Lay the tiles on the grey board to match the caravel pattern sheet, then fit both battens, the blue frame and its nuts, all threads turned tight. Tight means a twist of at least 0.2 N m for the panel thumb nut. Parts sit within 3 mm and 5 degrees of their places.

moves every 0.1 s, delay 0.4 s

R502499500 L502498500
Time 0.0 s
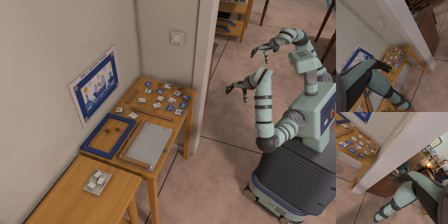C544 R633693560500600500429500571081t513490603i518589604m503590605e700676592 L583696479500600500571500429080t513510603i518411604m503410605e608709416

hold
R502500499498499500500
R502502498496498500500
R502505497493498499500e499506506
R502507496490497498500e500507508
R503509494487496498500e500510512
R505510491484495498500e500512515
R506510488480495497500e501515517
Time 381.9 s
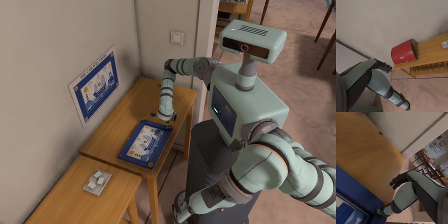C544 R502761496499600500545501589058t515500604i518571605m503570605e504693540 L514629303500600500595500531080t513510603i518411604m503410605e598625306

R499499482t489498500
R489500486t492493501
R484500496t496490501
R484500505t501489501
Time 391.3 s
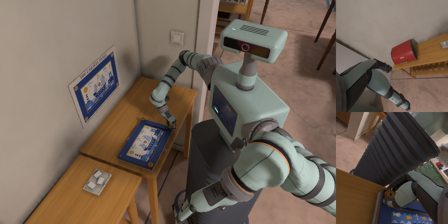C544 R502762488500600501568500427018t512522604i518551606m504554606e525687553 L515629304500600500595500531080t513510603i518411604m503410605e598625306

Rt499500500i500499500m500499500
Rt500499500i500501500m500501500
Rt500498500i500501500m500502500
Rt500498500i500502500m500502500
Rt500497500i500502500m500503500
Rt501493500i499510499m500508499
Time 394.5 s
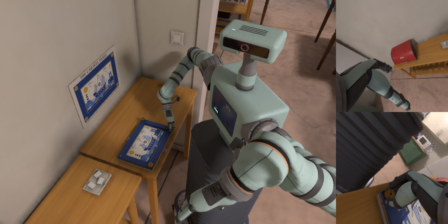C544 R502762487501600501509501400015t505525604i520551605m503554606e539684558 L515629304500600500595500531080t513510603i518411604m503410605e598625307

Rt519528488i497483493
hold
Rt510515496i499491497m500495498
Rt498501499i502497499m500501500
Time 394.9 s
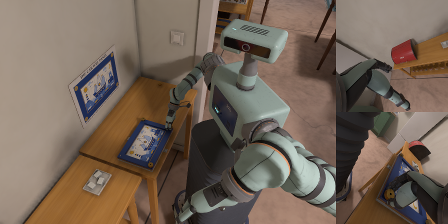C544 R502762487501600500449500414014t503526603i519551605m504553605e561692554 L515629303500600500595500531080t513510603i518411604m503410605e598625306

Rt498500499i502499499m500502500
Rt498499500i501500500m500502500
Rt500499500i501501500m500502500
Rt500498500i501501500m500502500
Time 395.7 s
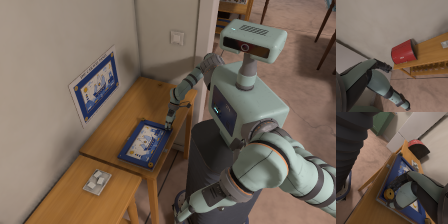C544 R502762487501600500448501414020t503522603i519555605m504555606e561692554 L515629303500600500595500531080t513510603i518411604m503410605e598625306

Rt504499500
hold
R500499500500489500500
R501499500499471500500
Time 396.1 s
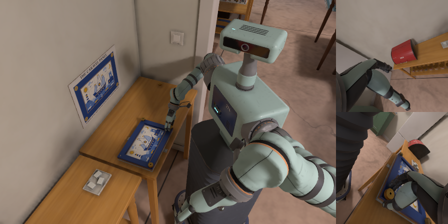C544 R502762487501600500448501414035t510516604i519563605m504563606e561692554 L515629304500600500595500531080t513510603i518411604m503410605e598625306

R500499501499469500500
R498499502500484500500
hold
hold
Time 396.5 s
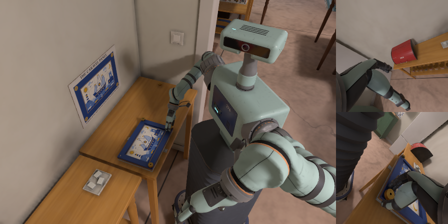C544 R502762487500600500460501408035t512515604i518563605m504563606e558690556 L515629303500600500595500531080t513510603i518411604m503410605e598625306

hold
hold
hold
Rt500503500i500497500m500497500
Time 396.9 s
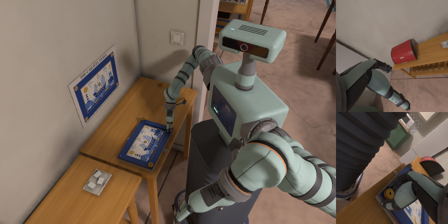C544 R502762487500600500481500402035t512515604i518563605m504563605e545683559 L514629304500600500595500531080t513510603i518411604m503410605e598625306

Rt500505500i500495500m500494500
Ri500495500
Rt500504500i500495500m500494500
Rt500504500i500495500m500494500
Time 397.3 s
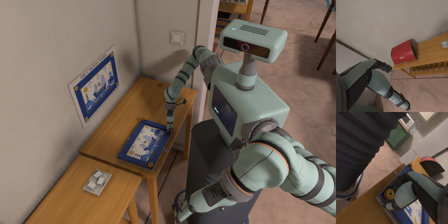C544 R502762487500600500481500402035t512515604i518563605m504563606e545683559 L515629304500600500595500531080t513510603i518411604m503410605e598625306

Rt500504500i500495500m500494500
Rt500501500i500494500m500499500
Rt500505499i499496499m500497499
Rt502517495i499490496m500494497
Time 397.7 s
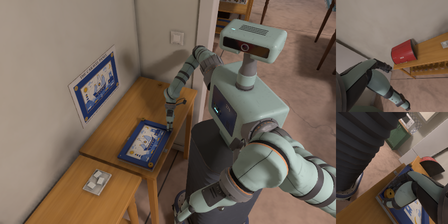C544 R502762487500600500481500402023t513520604i518557605m504556606e545683559 L515629304500600500595500531080t513510603i518411604m503410605e598625306

Rt503526491i499485494m500490496
R500499501500503500500t502520493i499488495m500492496
R499499500500517500500t501520493i499488495e525513497
R499499499500533500500t501522492i499486495m500491496
R499498499500541500500t502525490i499484494m501490496e568540475
R498498500500542501500t504527489m501489496
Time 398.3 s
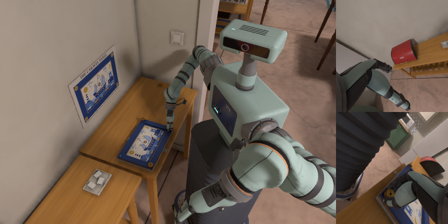C544 R502762487500600500481500402017t514523604i518553605m503553606e545683559 L515629303500600500595500531080t513510603i518411604m503410605e598625306

R498498501501543501500
R498498501501540501500t509527489
R498499502501525500500
R498499502500509500500t513526489m499487494
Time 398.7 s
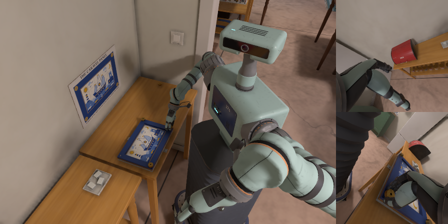C544 R502762487501600500443500418017t510523604i518551605m503554605e563693553 L515629304500600500595500531080t513510603i518411604m503410605e598625306

hold
Rt516527489m500487494
Rt512521493i498490496m501491496
Rt503507499i499496499m501497499
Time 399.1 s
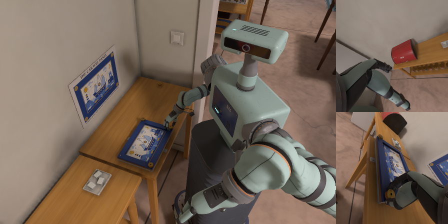C544 R502762486501600500409500458016t505524603i519550604m504555606e585708533 L515629303500600500595500531080t513510603i518411604m503410605e598625306

Rt498500500i500499500m500501500
Rt499499500i500501500m500501500
Rt500498500i500501500m500502500
R499499502i499501500m500502500
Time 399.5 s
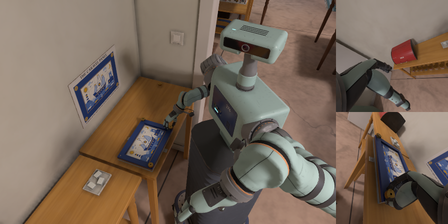C544 R502762487500600500409500459016t506524603i519551605m503554605e586709532 L515629303500600500595500531080t513510603i518411604m503410605e598625307

Rt501495500i499505500m500505500
Rt504492501i499511500m500508500
Rt506493501i499512500
Rt506496501i499506500
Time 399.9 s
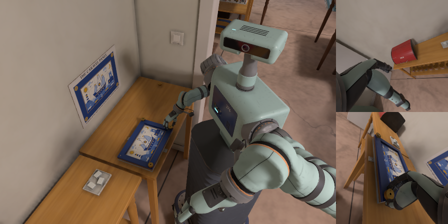C544 R502762487500600500408500460020t504522604i520553605m504556606e586709532 L515629303500600500595500531080t513510603i518411604m503410605e598625307

Rt504499500
hold
R500498500t501500500
R500492500
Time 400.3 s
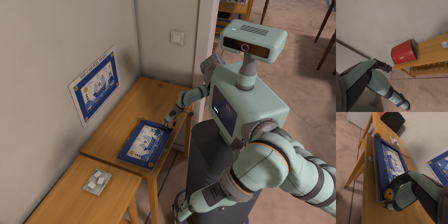C544 R501762487500600500409500460033t507516604i519561605m503562606e586709532 L515629304500600500595500531080t513510603i518411604m503410605e598625307

R499487502
R498487508500502500500
R497490517500505500500e504494504
R494494535500509500500e507488507
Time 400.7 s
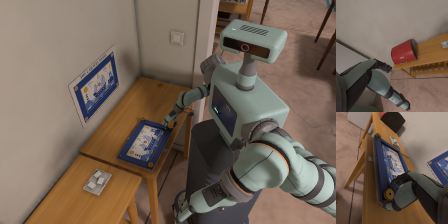C544 R502761487500600500409500459038t512514605i518565605m503565606e586709532 L515629303500600500595500531080t513510603i518411604m503410605e598625306

R491497552500514500500
R490498560500516500500
R490499561501516500500
R490500561501516500500
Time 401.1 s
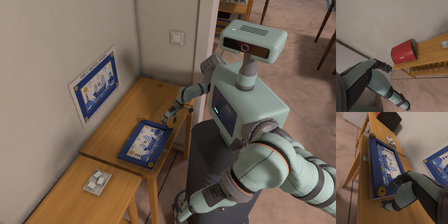C544 R501757492500600500407500464038t512514605i518565605m503565606e587706534 L515629303500600500595500531080t513510603i518411604m503410605e598625306

R490500561501517501500
R490499561501517501500
R489499560501516500500e493497507
R489500561501516500500
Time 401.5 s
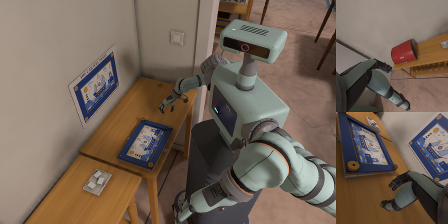C544 R497756518501600499401501487038t512514605i518565605m503565606e588698540 L515629304500600500595500531080t513510603i518411604m503410605e598625306

R490500561501517500500
R490499561501517500500
R490499560501517500500
R490499560501517500500
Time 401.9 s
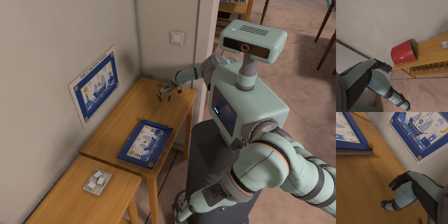C544 R492756545500600499401500511038t512514605i518565605m503565606e587694544 L515629303500600500595500531080t513510603i518411604m503410605e598626306

R490499561501516500500
R490500560502516500500
R490501556502516500500
R493503542501512500500
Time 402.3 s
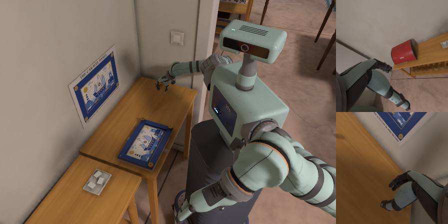C544 R488756571500600499407501536038t512514605i518565605m504565606e580693548 L515629304500600500595500531080t513510603i518411604m503410605e598626307

R496504525501507500500
R498507511
R500508503
R501505500
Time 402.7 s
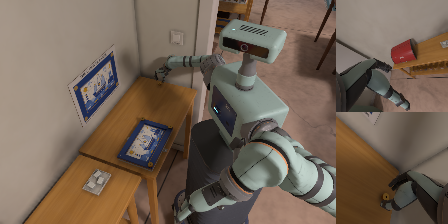C544 R484757596500600499417501556038t512514605i518565605m504565606e568693552 L515629304500600500595500531080t513510603i518411604m503410605e598626307

hold
hold
hold
hold
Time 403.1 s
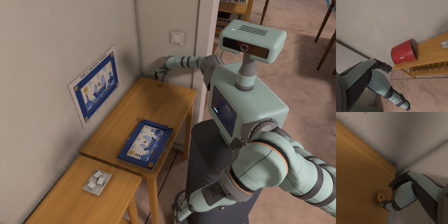C544 R483760601500600499420500559038t512514605i518565605m504565606e563695553 L515629304500600500595500531080t513510603i518411604m503410605e598626307

hold
R500498499
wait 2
R499506499500501500500
R499513499
R499515499
R500514499
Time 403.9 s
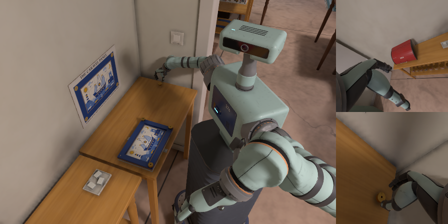C544 R483760600500600500420500559038t512514605i518565605m504565606e563695553 L515629304500600500595500531080t513510603i518411604m503410605e598626307

R500510500
R500507500
hold
hold
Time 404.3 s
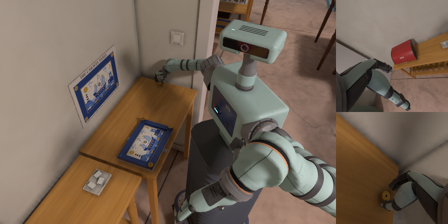C544 R483766600500600500420500560038t512514605i518565605m504565606e562698551 L515629304500600500595500531080t513510603i518411604m503410605e598626307

hold
Rt501505500i500495500m500494500
hold
R500499500t500505500i500495500m500494500
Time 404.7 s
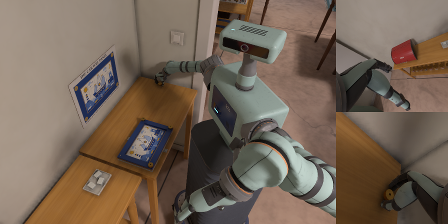C544 R483769600500600500420500560038t512514605i518565605m504565606e560700550 L515629304500600500595500531080t513510603i518411604m503410605e598626307

Rt500505500i500495500m500494500
Rt500505500i500495500m500494500
Rt500505500i500495500m500494500
Rt500503500i500495500m500494499
Rt500500499i500495500m500499499
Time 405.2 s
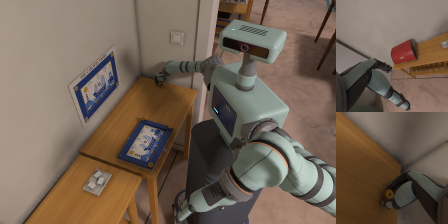C544 R483769600500600500420500560027t513519605i518559605m504558606e560700550 L515629304500600500595500531080t513510603i518411604m503410605e598626307

Rt500503499i500499500m500497499
Rt500509498i500498499m500497499
Rt501513497i500496498m500495498
Rt501514497i500493498
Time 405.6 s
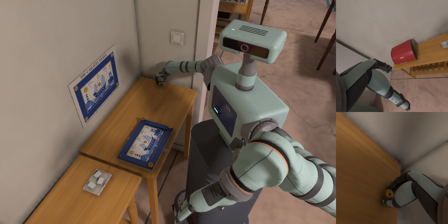C544 R483769600500600500420500560020t513521605i518554606m503554606e560700550 L515629304500600500595500531080t513510603i518411604m503410605e598626307

R500491499m500494498
R500479499e508493502
R500471497500499500500
R498469493500497500500
